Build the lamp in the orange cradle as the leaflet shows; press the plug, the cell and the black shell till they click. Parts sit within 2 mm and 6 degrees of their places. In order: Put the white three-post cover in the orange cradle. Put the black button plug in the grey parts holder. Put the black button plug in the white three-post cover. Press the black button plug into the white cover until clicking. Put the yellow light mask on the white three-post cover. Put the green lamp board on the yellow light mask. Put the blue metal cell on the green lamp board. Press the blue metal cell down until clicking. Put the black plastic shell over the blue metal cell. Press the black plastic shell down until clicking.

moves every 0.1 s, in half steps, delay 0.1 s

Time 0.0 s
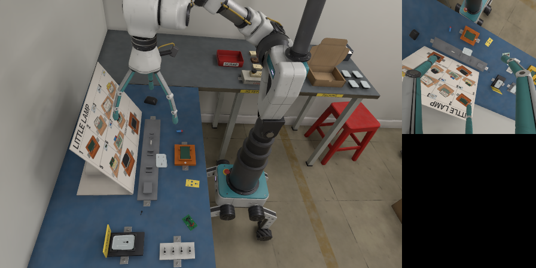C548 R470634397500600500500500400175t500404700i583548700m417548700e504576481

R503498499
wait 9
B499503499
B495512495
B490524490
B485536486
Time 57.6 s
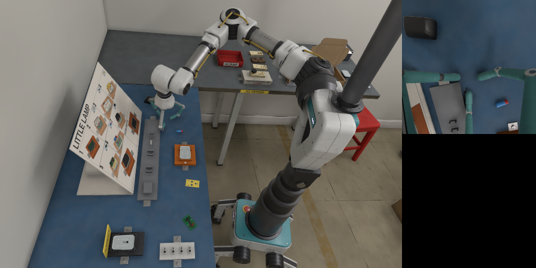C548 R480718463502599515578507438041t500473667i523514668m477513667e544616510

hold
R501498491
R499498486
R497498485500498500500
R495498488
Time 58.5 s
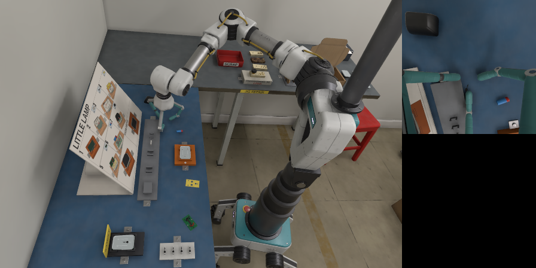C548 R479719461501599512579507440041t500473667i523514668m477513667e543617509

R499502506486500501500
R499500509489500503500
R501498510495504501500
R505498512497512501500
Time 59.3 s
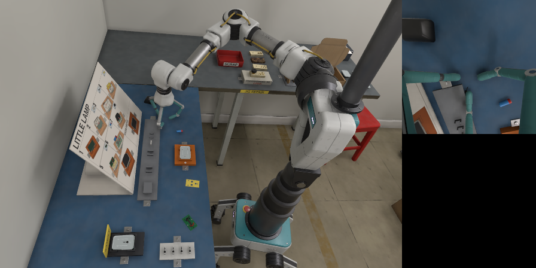C548 R479719463501600505572503431041t500473667i523514668m477513667e548619514

R514498508500544500500e508498507
R514498508500546500500
R517496507500548500500
R517496507500548500500
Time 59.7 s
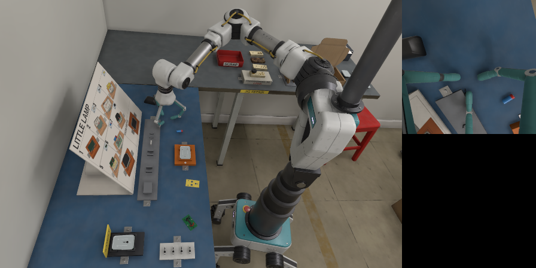C548 R481719465503600505550503414041t500473667i523514668m477513667e549618515

R517496507500546500500
R518498508500542500500
R518498508500534500500
R518498508500524500500
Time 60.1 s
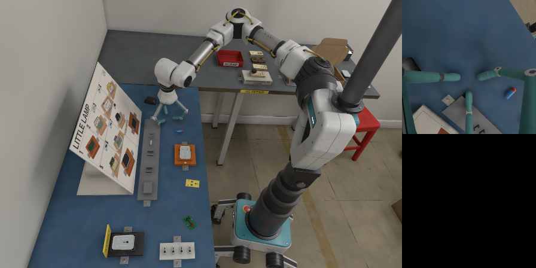C548 R484719466504600504530502405041t500473667i523514668m477513667e552619517

R517498510
R516498512
hold
R507496504
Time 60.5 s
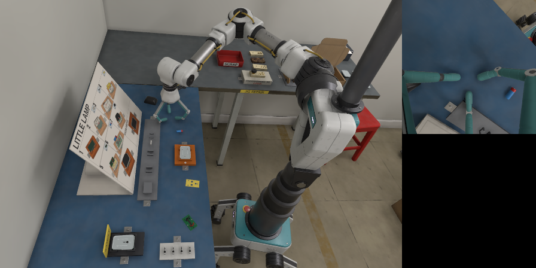C548 R486719468504600503522502402041t500473667i523514668m477513667e554619519

hold
hold
hold
R502488497502502501500
R499480497502506501500e498486496
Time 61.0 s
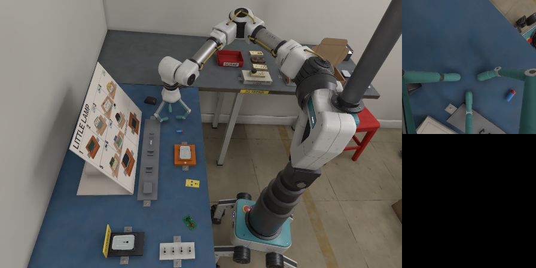C548 R487719469504600503522502403041t500473667i523514668m477513667e555619519

R492480493503522502500
R485486489506538506500
R478494485508556507500
R472498484508566509500
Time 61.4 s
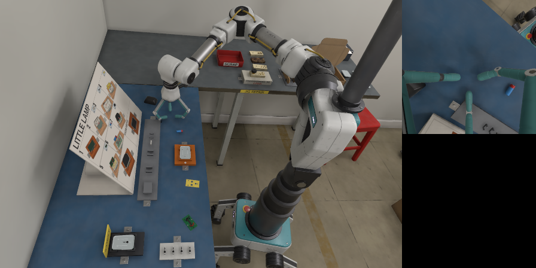C548 R485717468502600506504506400041t500473667i523514668m477513667e553617517

R469498482509572512500
R468498484508572514500e474500478
R471496483508572514500
R472496484506568513500
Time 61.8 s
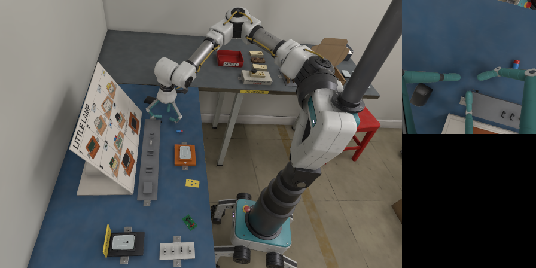C548 R480717466499600510469509405041t500473667i523514668m477513667e548617514

R476496486505560512500
R481498489505550512500
R486498492504536509500
R491498492503524506500
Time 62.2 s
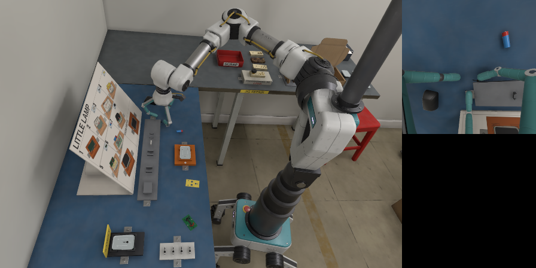C548 R475717465496599514437508423041t500473667i523514668m477513667e545618511

hold
R499498497499506502500
hold
hold
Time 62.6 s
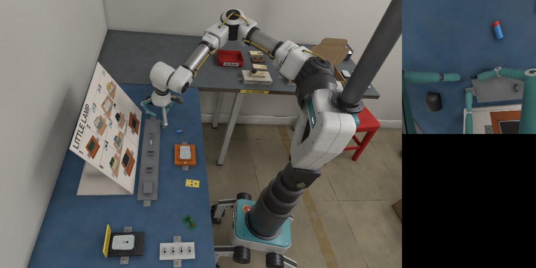C548 R474717464496599514433508427041t500473667i523514668m477513667e545618511

hold
R502500497
R500504496
R499506497
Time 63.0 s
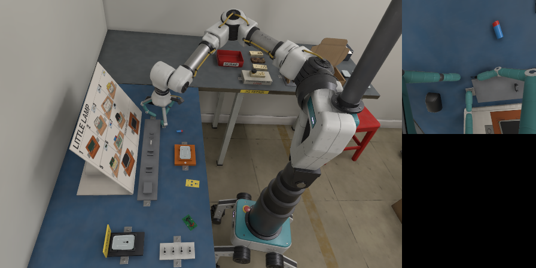C548 R474717464496599514432507427041t500473667i523514668m477513667e545618511

R499506497
R501504503
R500502507
R501498510
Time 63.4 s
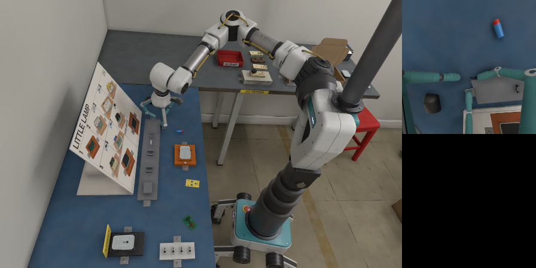C548 R474718465496599514433507427041t500473667i523513668m477513667e545619511

R500498512
R500498512
R500498512
R500498512
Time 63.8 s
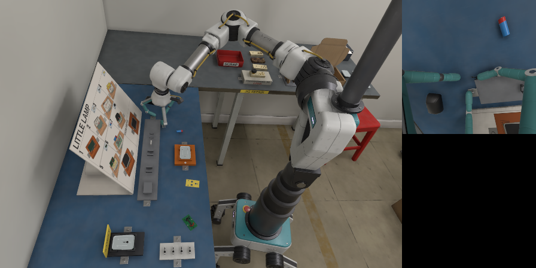C548 R474718467496599514433507427041t500473667i524513668m477513667e546619512

R500496512
hold
hold
hold
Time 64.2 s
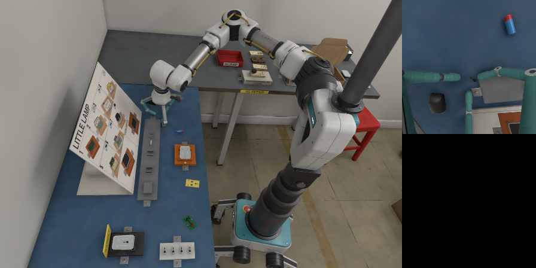C548 R474718469496599514432507427041t500473667i524513668m477513667e547619512

R501498498
hold
Ri500501500
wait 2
R502490497500498500500t500506500i495497500m505497500e502492501
R502486497498494499500t500511500i490495500m510494500
R503486495495484497500t500512500i489494500m510494500
R503492495492476493500t500501499i498499499m501499499
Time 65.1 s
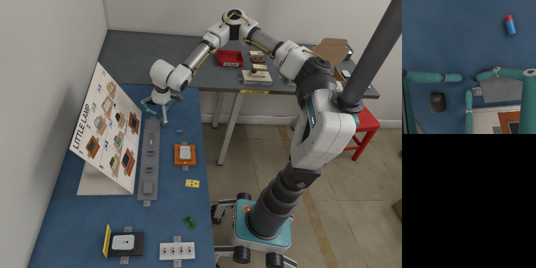C548 R474717468496599513434507425026t500481667i517510668m483510667e547618513

R502496492488468493500t500502499i498499499m502499499
R502500492488466493500t500500501i500499500m500500501
R502500492488466493500t500504500i497498500m503498500
R502500492488468493500
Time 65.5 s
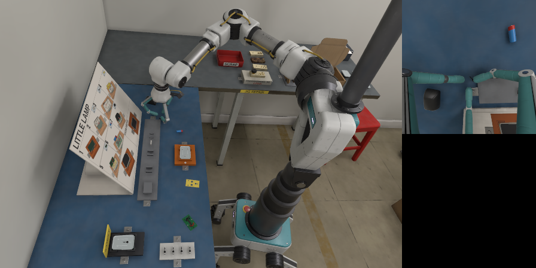C548 R474717467498600506450504413019t500484668i514508667m486508667e548619514

R501500494490474497500t500502500i499500500m502499500
R503500495492482498500t500501500i499499500m502499500
R502500497496490500500t500501500i499499500
R502498497i499500500
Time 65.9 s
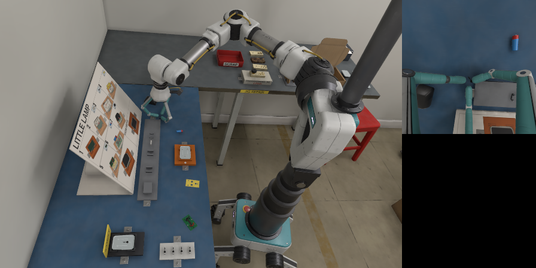C548 R474718466500600501461501408015t500486667i513507667m488507667e549620514

R502498497500498500500t500502499i499500499m501499499
Rt500501501i499500501m500500501
Rt500500501
Ri500500501
hold
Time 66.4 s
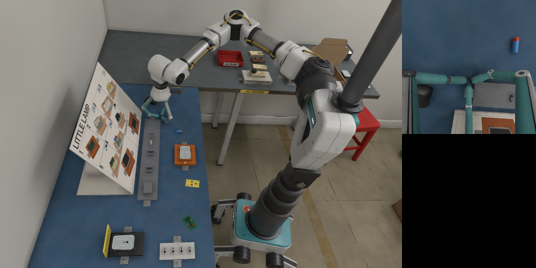C548 R474718466500600500462500407013t500487668i511507668m489506668e549620514

hold
R499500497
R499504497
R499510497
R501512498
R501508498
hold
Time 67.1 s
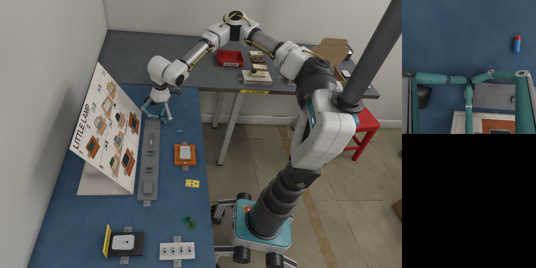C548 R474719466500600500462500407013t500487668i511507668m489506667e548621514

hold
Rt500505500i496497500m504498501
hold
Rt500505500i495498500
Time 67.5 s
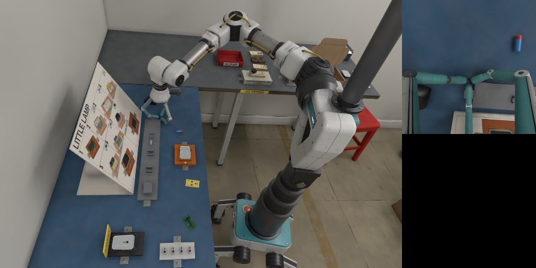C548 R474719466500600500462500407006t500491668i509505668m492504667e548621514

Rt500505500i495498500m504498500
Rt500505500i499500500m504498500
Rt500500499m501500500
Rt500500498i498499498m502499498
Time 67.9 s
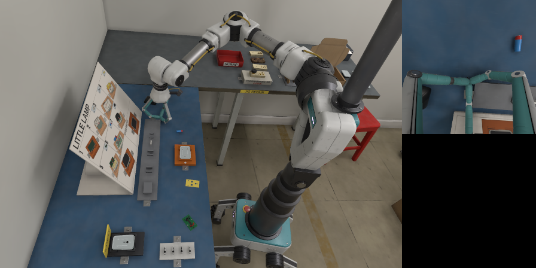C548 R474719466500600500462500407002t500494667i508504668m494504668e548621514

Rt500500499i497499498
hold
hold
hold
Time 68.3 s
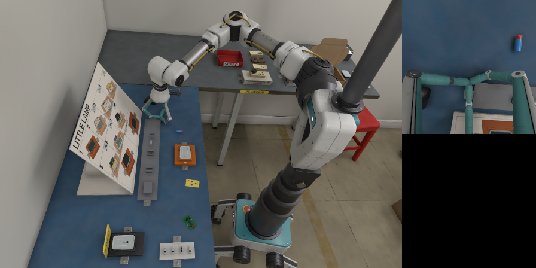C548 R474720466500600500462500407001t500494667i507504667m494504667e548621514

hold
R503498499
R503496499e500496500
R503492499e500494500
R501488498e502494501
R502484497e502496501
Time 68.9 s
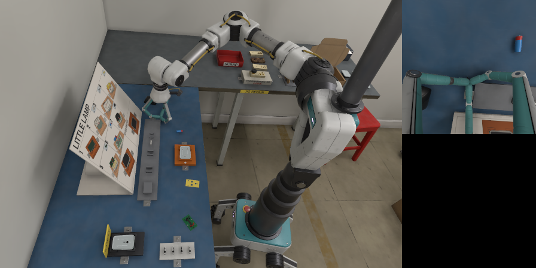C548 R474719466500600500462500407001t500494667i507504667m494503667e548620514

R502482497e502496501
R501486498e502496501
R501490498e500496500
hold
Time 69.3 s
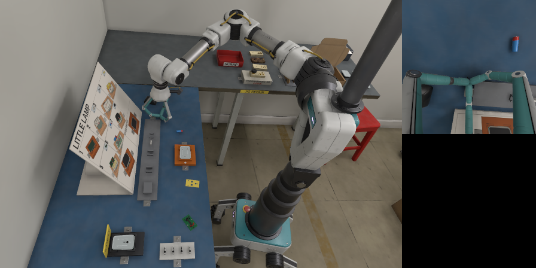C548 R474717466500600500462500407001t500494667i507504667m494503667e548619514

hold
hold
R502498497500494500500
R502498497500484500500t500501499i498498499m501500500
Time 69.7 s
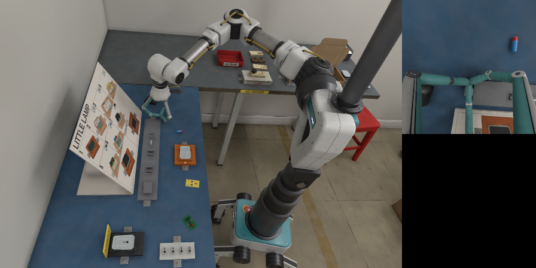C548 R474717466500600500463500407001t500494667i507504667m494503667e548619514

R501498494500468500500
R502498492500454500500
R502498489500440500500
R503498488500430500500
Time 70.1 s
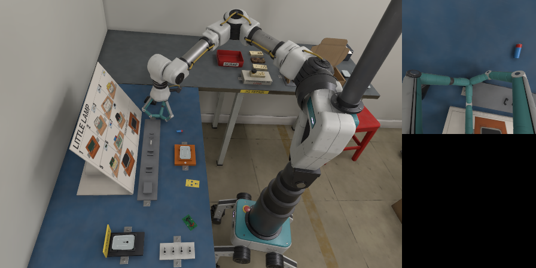C548 R474717465500600500484500401001t500495666i507504668m494504667e548619514

R503498488500426500500e494500494
R503498488500424500500e496498495
R503498488500424500500e496498495
R502500489500428500500e498504499
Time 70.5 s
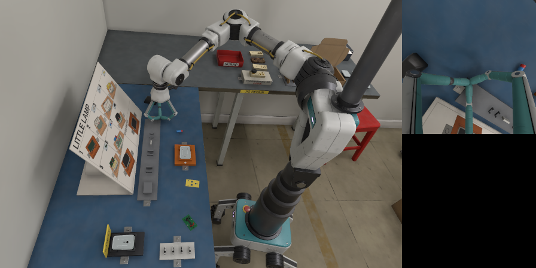C548 R474717463500600500527500404001t500495666i507504668m494504667e547619513

R503500490500436500500e498506499
R502498492500448500500e498504499
R502496492502462501500e500502500
R501498494502474501500e500502500
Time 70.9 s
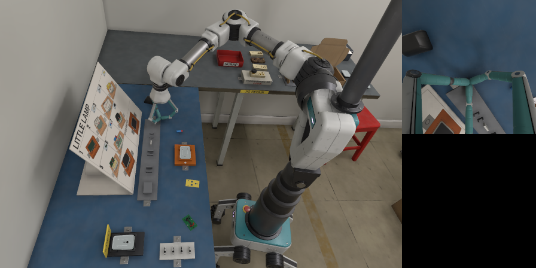C548 R474717462500600500556500417001t500495666i507504668m494504667e547619513

hold
hold
R502498497500498500500
hold
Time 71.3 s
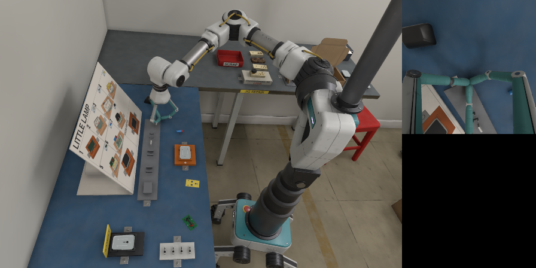C548 R474717462500600500561500421001t500495666i507504668m494504667e547619513

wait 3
R502500497
hold
hold
R501500498
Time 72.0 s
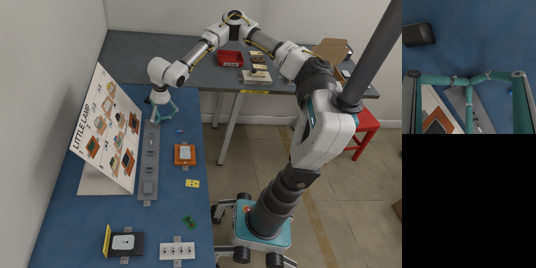C548 R474718461500600500561500421001t500495666i507504668m494504667e547619513

hold
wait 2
Rm501500500
Ri499499500
Rt500499500i501500500m499500500
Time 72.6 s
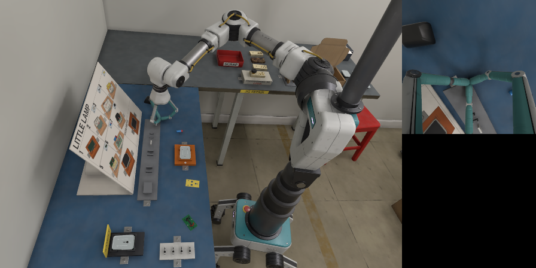C548 R474718462500600500561500421001t500495666i507504668m494504667e547619513

Rt500498500i501501500m498501500
Rt500497500i502501500
Rt500494501i505503500m495503500
Rt500493501m495503500
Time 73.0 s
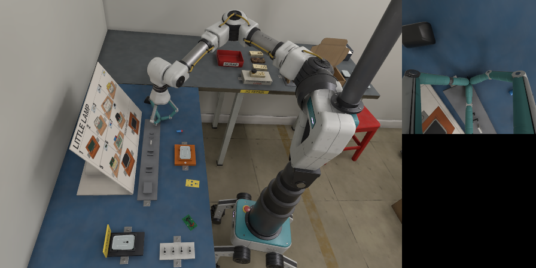C548 R474718462500600500561500421005t500492666i509505668m492505667e547619513

hold
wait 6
R502496497
R502492497500502500500
R502486497500508500500
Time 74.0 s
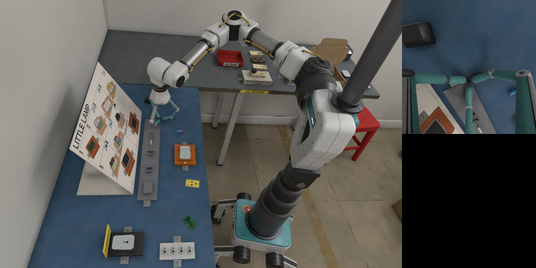C548 R474718461500600500561500421016t500486667i513507668m487507667e547619513

R501486498500524500500
R503490499500544500500
R504496498500562500500e502498501
R505498499500574500500
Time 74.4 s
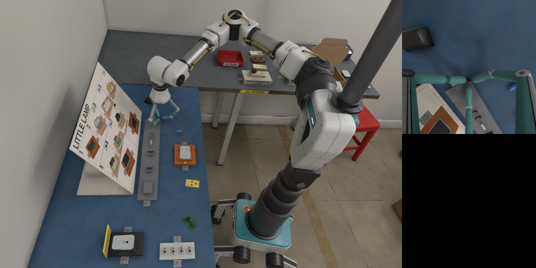C548 R474716462500600500548500412016t500486667i513507668m487507667e547619513

R505498499500582500500
R505498499500586500500
R505498499500586500500e500500500
R504498498500586500500
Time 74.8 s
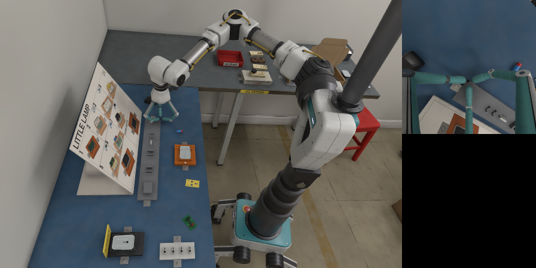C548 R475717462500600500504500400016t500486667i513507668m487507667e547619513

R504496498500584500500
R503498499500580500500
R504498500500570500500
R503498499500558500500e502498501
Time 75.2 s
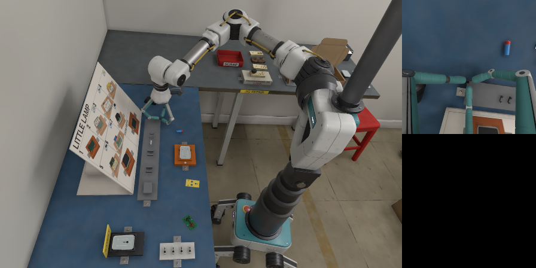C548 R475717462500600500459500409016t500486667i513507668m487507667e547619513

R504498498500542500500
R502498497500528500500
R503500499500516500500
hold
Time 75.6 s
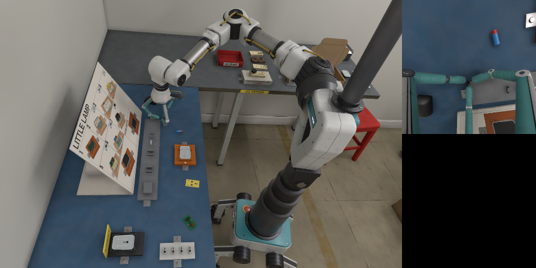C548 R475717462500600500437500422016t500486667i513507668m487507667e547618513

R503498499
hold
hold
hold
R501500498
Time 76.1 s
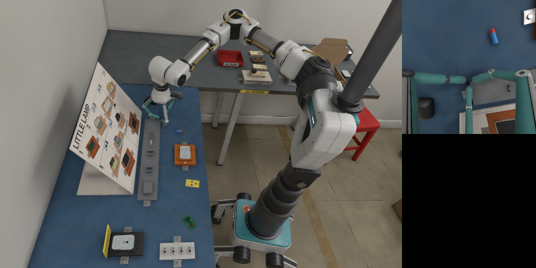C548 R476717462500600500437500423016t500486667i513507668m487507667e548618513

R500502500
R500504500
R501504498
R504502498
R506500497
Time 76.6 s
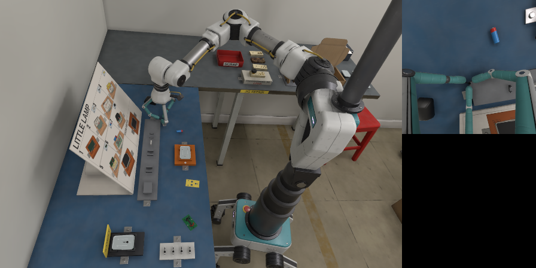C548 R475718462500600500437500423016t500486667i513507668m487507667e547619513

R506498497
R506498497
R506498497
R506498497
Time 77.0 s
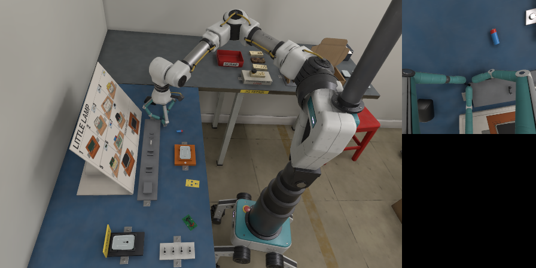C548 R476718462500600500437500423016t500486667i513507668m487507667e548619514

R506498497
R506498497
hold
hold
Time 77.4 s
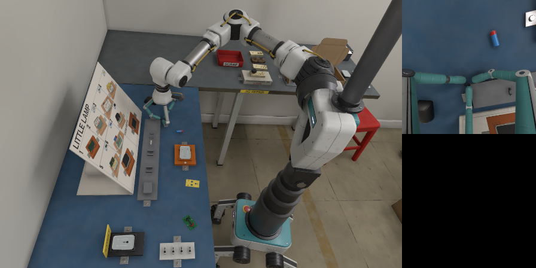C548 R477718461500600500437500423016t500486667i513507668m487507667e548619514

hold
R502496497
hold
hold
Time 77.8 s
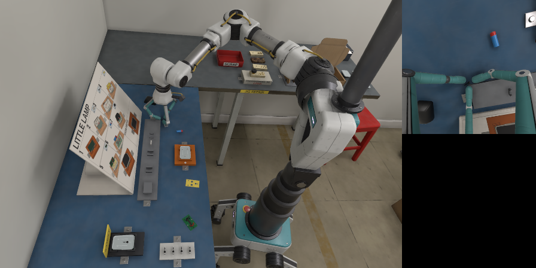C548 R477718461500600500437500423016t500486667i513507668m487507667e548619514

hold
R503498499500484500500
R503498499502468501500
R504498500502456501500
R504498500500452500500
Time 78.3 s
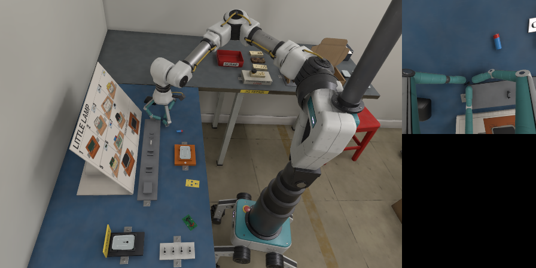C548 R477718462500600500448500415016t500486667i513507668m487507667e548619514

R504498500500452500500
R504498500500452500500e502496501
R503498502500456500500
R503498502500460500500
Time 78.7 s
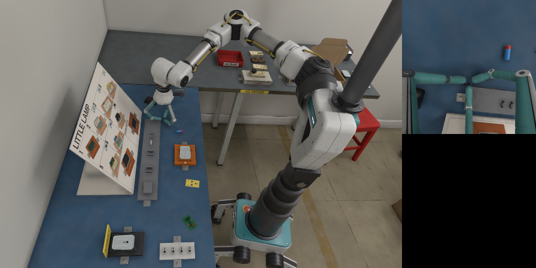C548 R478718462500600500473500404016t500486667i513507668m487507667e549619514

R506498501500474500500
R506498501
R506496501
R506496501
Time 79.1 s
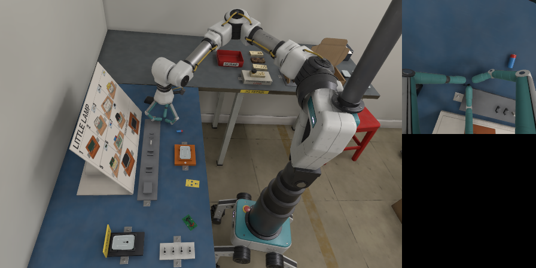C548 R478718462500600500484500401016t500486667i513507668m487507667e550619515

R506498501
R509498501
R509498501
hold
